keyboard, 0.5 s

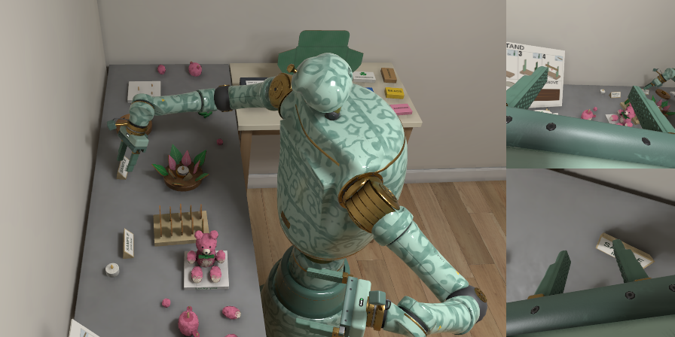R -343 1285 1343, -31 91 -29, -60 5 80, 58. L 174 951 624, -96 8 25, 25 -6 97, 110. Base. Camera 1363, 5 69 72, 100 -7 0

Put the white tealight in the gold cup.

R> d9 f3 s144 k4 q16 j3
